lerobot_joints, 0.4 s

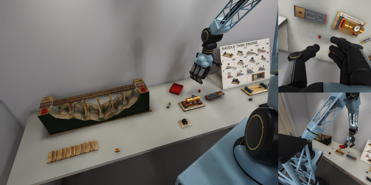R joints 55 38 21 109 -20 37 -108, 549 -389 134, 0 1 -100, 5 100 1, 30, tips 0 -28 175, 30 26 178, 0 25 178, -30 25 178. Torso joints 608. Camera 81 401 731, 64 -42 -65, -57 -82 -4
{"j1.pos": 54.7, "j2.pos": 38.0, "j3.pos": 20.6, "j4.pos": 109.2, "j5.pos": -20.4, "j6.pos": 37.0, "j7.pos": -108.5, "grip.pos": 20, "thumb_x.pos": 0.0, "thumb_y.pos": -28.3, "thumb_z.pos": 175.5, "index_x.pos": 30.3, "index_y.pos": 25.6, "index_z.pos": 178.2, "middle_x.pos": 0.0, "middle_y.pos": 25.2, "middle_z.pos": 177.9, "ring_x.pos": -30.3, "ring_y.pos": 25.5, "ring_z.pos": 178.3, "t1.pos": 608.3}

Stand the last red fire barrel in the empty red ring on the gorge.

{"j1.pos": 55.5, "j2.pos": 40.0, "j3.pos": 19.5, "j4.pos": 108.3, "j5.pos": -21.4, "j6.pos": 35.2, "j7.pos": -108.9, "grip.pos": 20, "thumb_x.pos": 0.0, "thumb_y.pos": -28.0, "thumb_z.pos": 175.8, "index_x.pos": 30.3, "index_y.pos": 25.3, "index_z.pos": 178.2, "middle_x.pos": 0.0, "middle_y.pos": 25.2, "middle_z.pos": 178.5, "ring_x.pos": -30.3, "ring_y.pos": 25.9, "ring_z.pos": 178.3, "t1.pos": 608.4}
